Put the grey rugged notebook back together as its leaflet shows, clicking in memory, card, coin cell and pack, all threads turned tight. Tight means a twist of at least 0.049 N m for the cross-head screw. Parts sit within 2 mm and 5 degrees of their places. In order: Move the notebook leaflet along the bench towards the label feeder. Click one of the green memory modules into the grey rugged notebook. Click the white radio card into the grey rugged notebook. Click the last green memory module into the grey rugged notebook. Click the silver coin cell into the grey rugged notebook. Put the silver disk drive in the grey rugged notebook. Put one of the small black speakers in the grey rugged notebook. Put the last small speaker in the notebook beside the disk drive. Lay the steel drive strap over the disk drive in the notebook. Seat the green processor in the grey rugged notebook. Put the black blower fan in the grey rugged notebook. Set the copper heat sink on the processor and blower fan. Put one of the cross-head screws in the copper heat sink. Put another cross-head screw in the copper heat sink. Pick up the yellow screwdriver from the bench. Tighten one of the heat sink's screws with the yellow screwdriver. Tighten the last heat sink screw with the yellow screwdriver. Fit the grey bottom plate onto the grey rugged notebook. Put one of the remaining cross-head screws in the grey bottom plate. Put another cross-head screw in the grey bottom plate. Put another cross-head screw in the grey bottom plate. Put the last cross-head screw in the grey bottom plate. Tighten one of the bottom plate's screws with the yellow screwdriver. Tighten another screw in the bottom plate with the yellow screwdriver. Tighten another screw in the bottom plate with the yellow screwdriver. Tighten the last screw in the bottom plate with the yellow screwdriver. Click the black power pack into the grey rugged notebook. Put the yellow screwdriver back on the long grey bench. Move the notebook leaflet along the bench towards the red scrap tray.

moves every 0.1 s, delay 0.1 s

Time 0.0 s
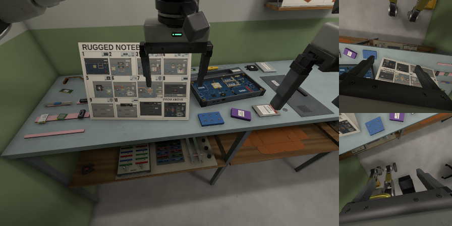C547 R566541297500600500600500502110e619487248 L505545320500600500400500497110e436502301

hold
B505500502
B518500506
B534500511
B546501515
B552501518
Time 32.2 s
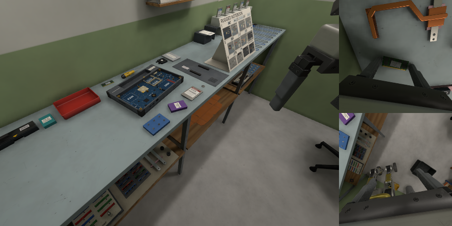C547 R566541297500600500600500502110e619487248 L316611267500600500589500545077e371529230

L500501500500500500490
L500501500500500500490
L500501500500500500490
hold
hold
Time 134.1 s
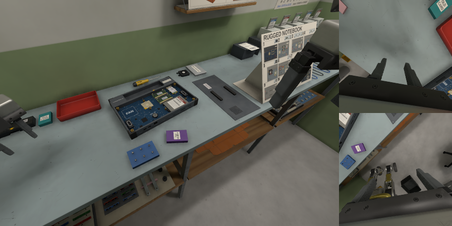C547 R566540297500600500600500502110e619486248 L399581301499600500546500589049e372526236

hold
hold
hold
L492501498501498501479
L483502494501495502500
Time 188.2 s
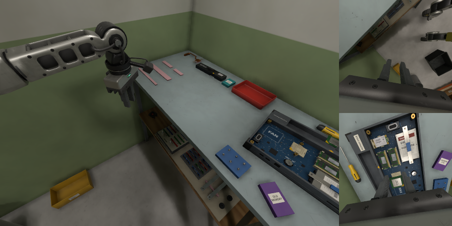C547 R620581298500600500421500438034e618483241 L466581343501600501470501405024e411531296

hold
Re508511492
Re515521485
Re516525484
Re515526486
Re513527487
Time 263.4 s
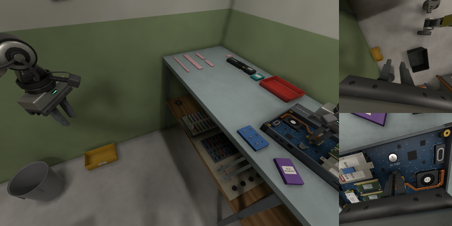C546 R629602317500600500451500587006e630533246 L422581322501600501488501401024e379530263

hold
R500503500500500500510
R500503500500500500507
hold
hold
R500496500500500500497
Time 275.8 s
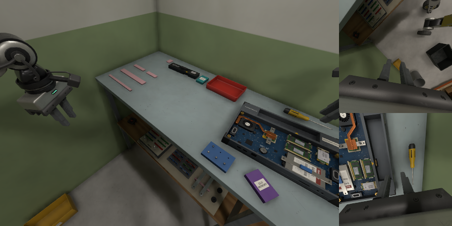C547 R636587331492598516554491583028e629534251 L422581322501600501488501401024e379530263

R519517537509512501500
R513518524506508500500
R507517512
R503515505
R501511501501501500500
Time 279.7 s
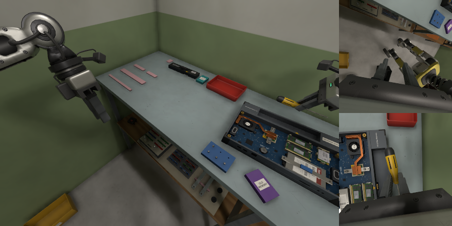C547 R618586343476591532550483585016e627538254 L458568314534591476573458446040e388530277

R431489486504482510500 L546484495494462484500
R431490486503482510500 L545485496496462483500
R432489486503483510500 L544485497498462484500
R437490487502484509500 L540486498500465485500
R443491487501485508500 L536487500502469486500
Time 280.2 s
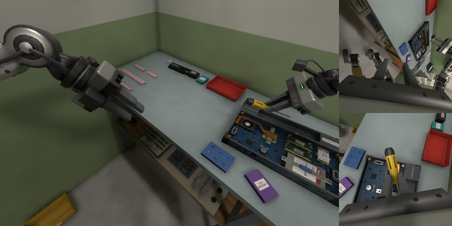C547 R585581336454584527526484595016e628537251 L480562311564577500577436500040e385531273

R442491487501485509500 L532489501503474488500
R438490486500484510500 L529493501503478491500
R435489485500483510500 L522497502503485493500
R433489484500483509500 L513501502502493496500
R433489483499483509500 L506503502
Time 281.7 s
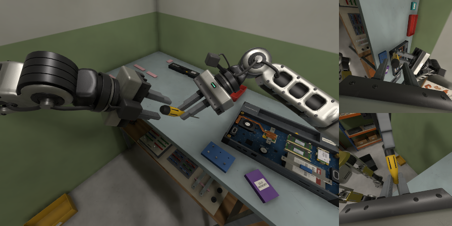C547 R509569317422559480465486593016e603558282 L498557312570562536555421528040e389533278

hold
R500500500
L500501500
hold
hold
hold
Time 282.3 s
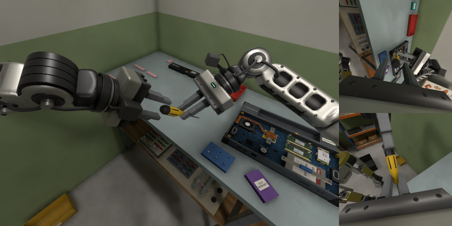C547 R509569317422559480465486593016e603558282 L498558312570562536555421528040e389533278

L501501500
L503503501
L507507503
L510509505
L511509505
L511509505500500499500
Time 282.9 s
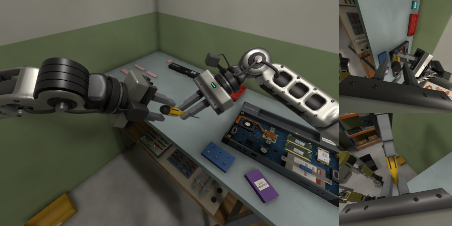C547 R509569317422559480465486593016e603558282 L501560313570562536556422528040e392535281

L510509505
L509508504
L506505503
L503503502
hold
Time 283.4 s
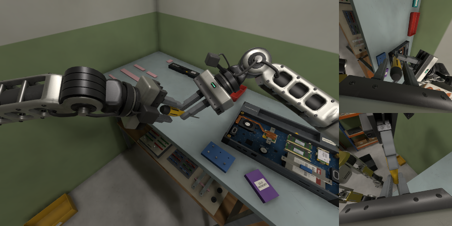C547 R509569317422559480465486593016e603558282 L506565316570561536555421528040e396538284

hold
L500500500500500500460
hold
hold
hold
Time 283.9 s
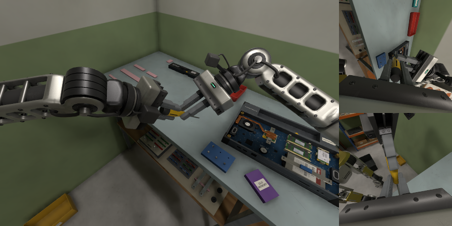C547 R509569317422559480465486593016e603558282 L506565316571561536555421527021e396539284

hold
hold
R500499500500500500524
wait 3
R502499501
R505497501
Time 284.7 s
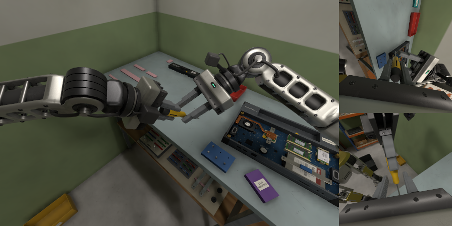C547 R509568317422559480465486593040e603558282 L506565316570562536555421528021e396539284

R510493503
R516489504500499499500
R522488507500497498500
R527491510501492495500
R530498513503486491500 L498499498499500502500
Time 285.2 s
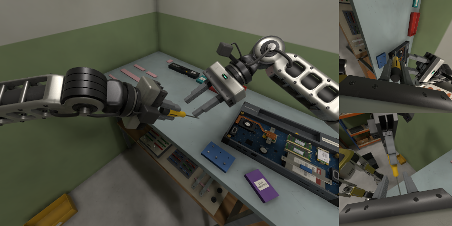C547 R516564319423561478463486592040e605555282 L506565316570561536555421528021e396539284

R532506516506480487500 L494498495498499504500
R534512519508475485500 L488496490496498508500
R536515521510473484500e485473521 L479494485493497513500e496477502
R536515522512472484500e490466518 L473492480491496516500e498471500
R537514523514472485500e493463514 L468490475489495519500
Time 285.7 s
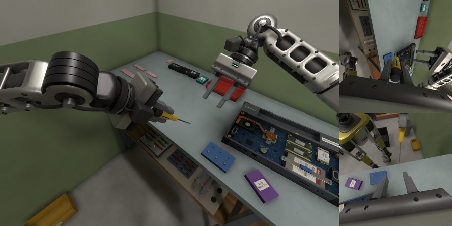C547 R534568328451578462429489570040e599545291 L501563312562571534563430534021e396533285

R536515525516473487500e496466509 L466489474488494521500
R536514526517473489500e499473504 L466488473487494521500
R536514527518472491500e502484500 L466488472487495521500
R534513527519472492500e505491498 L465488472486495520500
R532512526519474494500 L466488474486495519500
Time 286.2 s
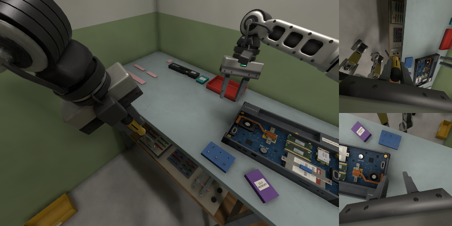C547 R553575342488595473403494523040e597529296 L483557298528594520578465552021e396518285

R529511525517476497500 L469488476487495517500
R523509520514480498500 L476490480489496514500
R515507514510486499500 L484493486492497510500
R508503508506492500500 L491496492496499506500
R503501503
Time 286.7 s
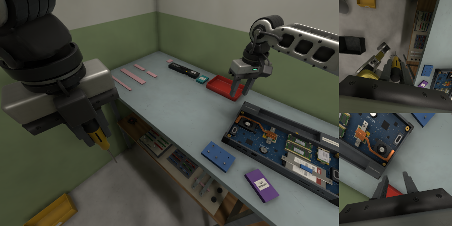C547 R567580354500600499402500481040e603529292 L468551286500600501578500563021e397510284

hold
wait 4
R500500499
hold
hold
hold
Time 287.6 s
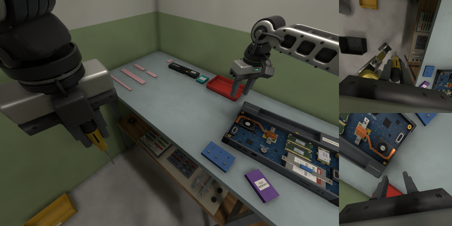C547 R568580354500600500402500480040e603529291 L468551286499600500578501562021e397509285

B500500498
B500500492
B500500482
B500500472
R501500500 B501500463
B501500455
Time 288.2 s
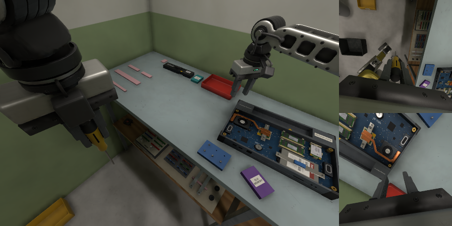C547 R568580354500600500402500480040e603529291 L468551286499600500578501562021e397509284

R501501500 B502500447
B502500439
R501500499 B502500433
L501500500 B501500428
B502500425
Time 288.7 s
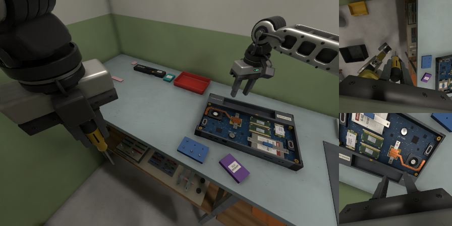C547 R568580354500600500402500480040e604529291 L468551286499600500578501562021e397509284

B502500422
L500500501 B502499419
B502499418
R501500500 B502500419
B502500420
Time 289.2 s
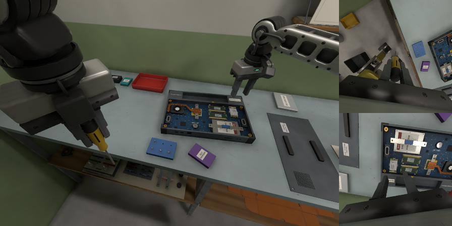C547 R568580354500600500402500480040e604529291 L468551286499600500578501562021e398509285

B502500423
B502500427
B502500432
B501500438
B501500445
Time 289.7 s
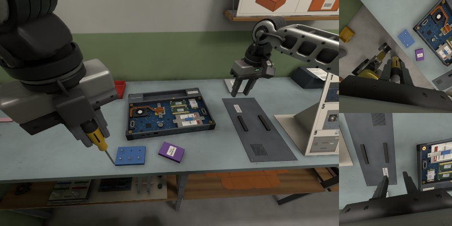C547 R568580354500600500402500480040e604529291 L468551286498600500578501562021e398509285

B501500452
R499500500 B501500460
B501500469
R499500500 L499499499 B501500479
B500500488
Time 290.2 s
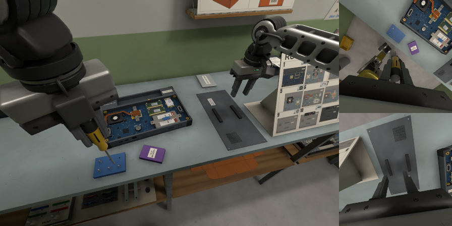C547 R568580354500600500402500480040e604529291 L468551286498600500578501562021e398509285

R498500501 L499500500
hold
hold
hold
hold
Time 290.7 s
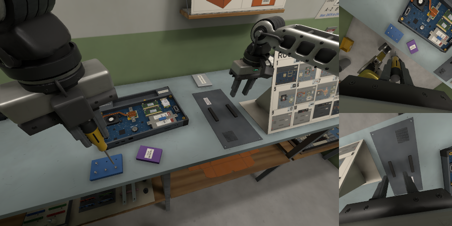C547 R567580354500600500402500480040e603529291 L468551286499600500578501562021e397509284

L500502509500499500500
L499504521500498500500
L498507538500496500500
L498510552500495500500
L498513562500494500500
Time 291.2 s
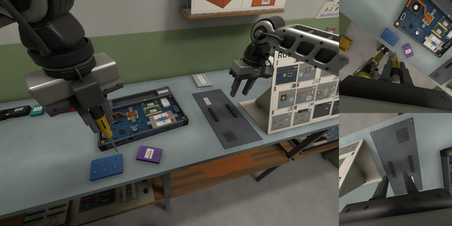C546 R567580354500600500402500480040e603529291 L467553298499600500575501566021e398512285

L497515568501493500500
L497515570501493500500
L497514568501493500500
L498515557502494500500
L499516544502496500500
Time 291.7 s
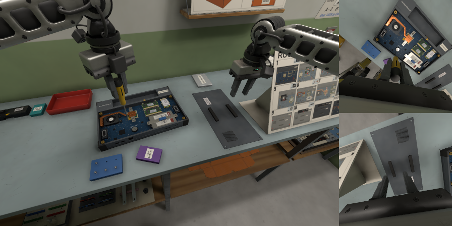C547 R567580354500600500402500480040e603529291 L466561333499600499567502575021e406517293

L499517526
L500517512501499500500
L500513504
L500508501
hold
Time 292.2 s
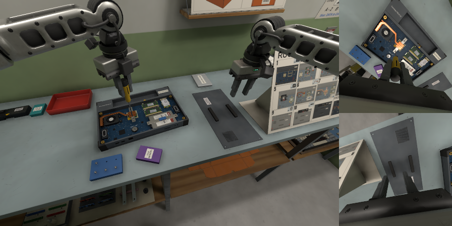C547 R567580354500600500402500480040e603529291 L465569343499600500564501577021e411521296

L500501500
hold
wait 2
L501500500500499500500
L501501500
L501503499500498500500
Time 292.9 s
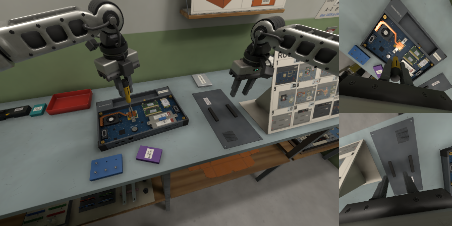C547 R567580354500600500402500480040e603529291 L466570343499600500564500577021e411522296

L500505499
L500505499500499500500
L500505500500499500500
L500504500
hold
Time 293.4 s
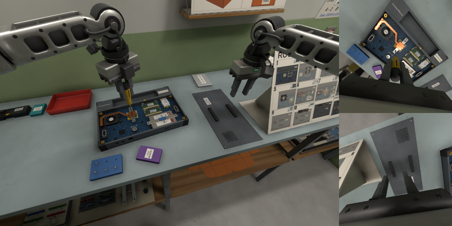C547 R567580354500600500402500480040e603529291 L466572343499600500562500578021e411523296

hold
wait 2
L500502500500524500500e500497500
L499502500500547500500
L499502500500556500500
L499502500500558500500
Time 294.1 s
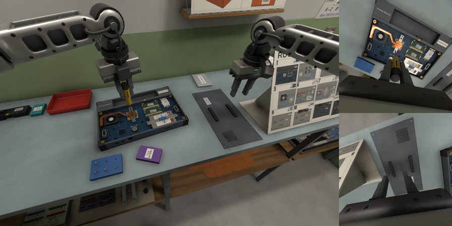C546 R567580354500600500402500480040e603529291 L465572342499600501589500545021e411522296

L499502500500558500500
L500502501500558500500
L500502501501558500500
L500502501501558500500
L500502501501558499500
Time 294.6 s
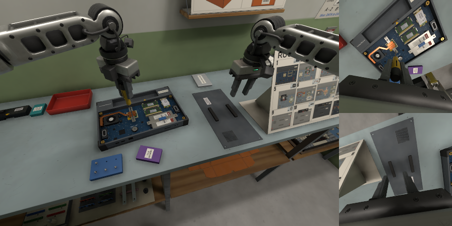C546 R567580354500600500402500480040e603529291 L465572342500600501583501444021e410522296

L500502502500558499500
L501502502500558499500
L501502501501558499500
L502502501501558499500
L502502501500558499500
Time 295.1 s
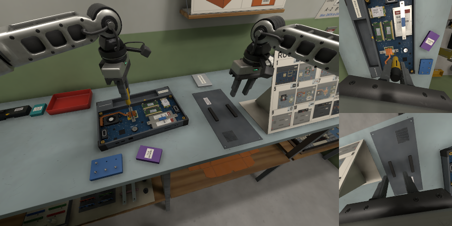C546 R567580354500600500402500480040e603529291 L465572343500600500502500400021e410523296

L502502501500558499500e500499500
L502502501500558499500
L502502500500558499500
L502502500499558499500
L502502500499558499500
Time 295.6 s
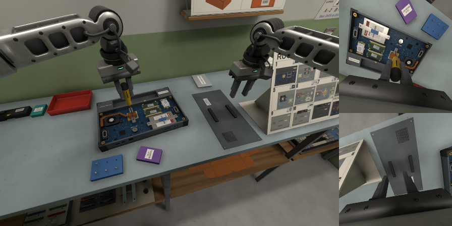C546 R567581354500600500402500480040e603529291 L465573343501600500413500450021e411524296

L501502500499557499500
L501502499500557499500
L501501499500554500500
L501499500499534500500
L501496500499509500500
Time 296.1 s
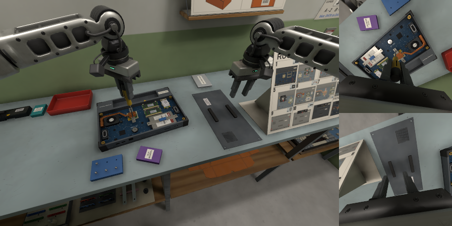C546 R567581354500600500402500480040e603529291 L465573343500600499413500550021e411524296

L500495500500479499500
L500497500500457500500
L499500500500447500500
L500500500500446500500
L499500500500446500500e497497498
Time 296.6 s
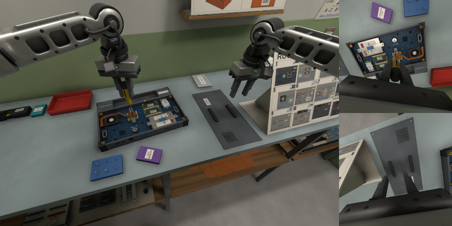C547 R567581354500600500402500480040e603529291 L466572343500600499401501511021e411524296

L499500500500445500500
L499500500500445500500
L500499500500446500500
L500499500500446500500
L500500500501445500500
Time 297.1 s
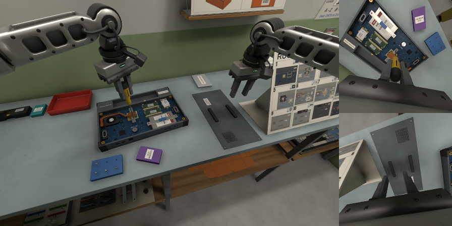C547 R567581354500600500402500480040e603529291 L465572343501600499438500421021e410523296

L500500500501445500500
L500500499500445500500
L500500499500445500500e499496499
L500500499500445500500
L500499500500445500500
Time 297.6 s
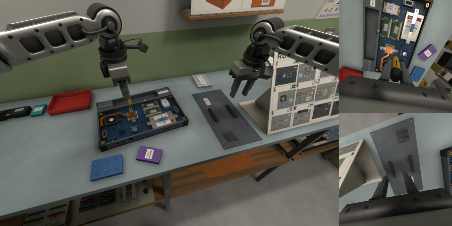C547 R567581354500600500402500480040e603529291 L465572343501600501535501406021e410523295

L500499500500446500500
L501500500500446500500
L501500499500445500500
L500500499500445500500
L500500500500445500500
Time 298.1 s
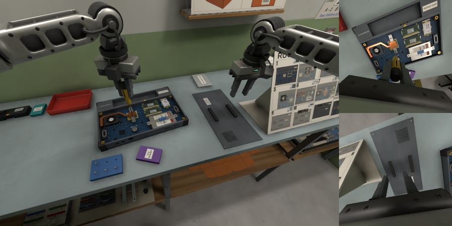C547 R567581354500600500402500480040e603529291 L465571342499600501600501491021e410522296

L501500500500445500500
L501500500500446500500e501496500
L501500500500446500500
L500500501500449500500
L500503500500467500500
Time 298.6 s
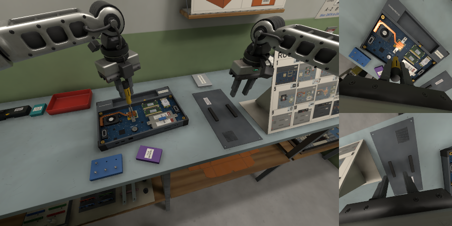C547 R567580354500600500402500480040e603529291 L466571342499600500561501579021e411521296

L500506500
hold
hold
L499502500500523500500
L499502500500545500500
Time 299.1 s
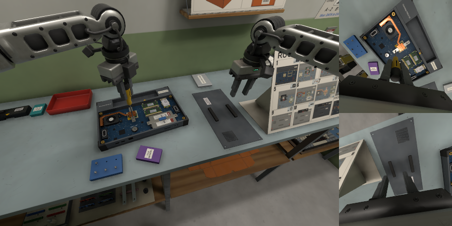C546 R567580354500600500402500480040e603529291 L466572343498600500548501588021e411521296

L499502500500554500500
L499502500500555500500
L499502500500556500500
L499502500500556500500
L500502501500556500500
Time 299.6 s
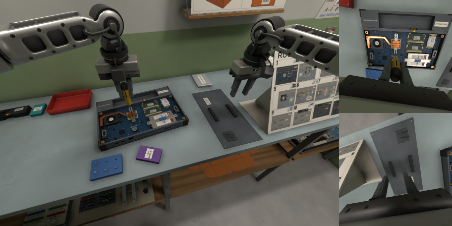C546 R567580354500600500402500480040e603529291 L465572342499600501600501508021e411522296

L500502501500556500500
L500502501501556500500
L500502501501556499500
L500502502500556499500
L501502502500556499500e500499500
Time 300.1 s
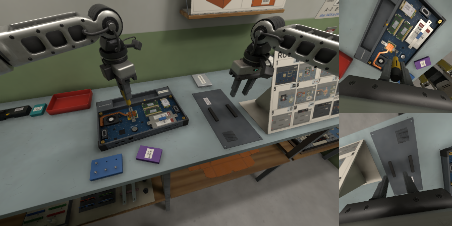C546 R567580354500600500402500480040e603529292 L465572342500600501567501426021e410523296

L501502501501556499500
L501502501501556499500
L502502501500555499500
L502502501500555499500
L502502501500556498500
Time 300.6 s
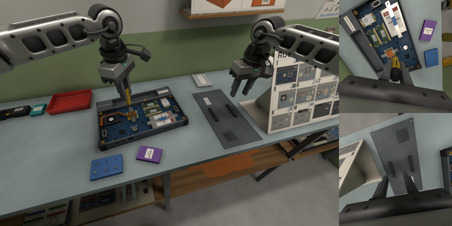C546 R567580354500600500402500480040e603529291 L465572343500600500473500404021e410523296

L502502500500556498500
L502502500500556499500
L502502500500556499500
L502502500499556499500
L502502500499556499500
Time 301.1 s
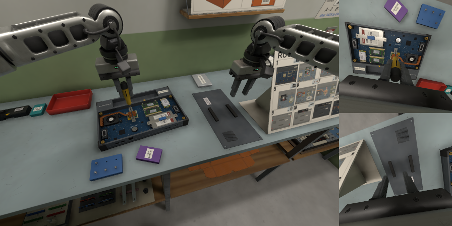C546 R567580354500600500402500480040e603529291 L465572343500600499402500483021e411523296

L502502499499556499500
L501501499499552499500
L501499499499534499500
L501496499499510499500
L500495500500480500500e499494499
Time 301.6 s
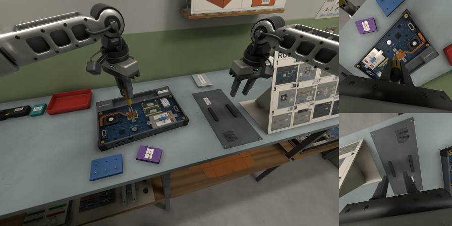C547 R567580354500600500402500480040e603529291 L465572343500600499418500558021e412524296

L500497501501457500500
L500499500500447500500
L499500500500445500500
L499500500500445500500
L500500500500446500500
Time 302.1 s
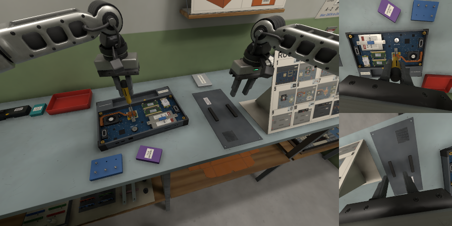C547 R567580354500600500402500480040e603529291 L465571343501600499402500480021e411522296

L500500500500446500500
L500500500500445500500
L499500500500445500500
L500500500500445500500
L500500499500446500500
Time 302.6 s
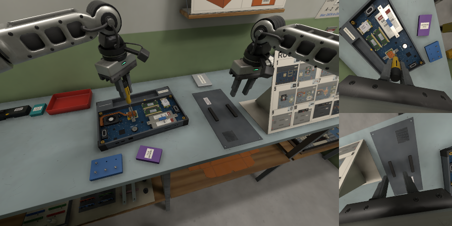C547 R567580354500600500402500480040e603529291 L465571343501600500465500406021e410522296

L500500499500446500500e499496499
L500500500501445500500
L500500500501445500500
L500500499500445500500
L500500499500445500500
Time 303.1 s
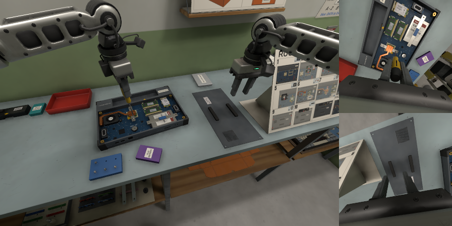C547 R567579354500600500402500480040e603528291 L465570343501600502561501421021e410520295

L500500500500445500500
L500500500500446500500
L500500500500446500500
L501499500500445500500
L501499500500445500500
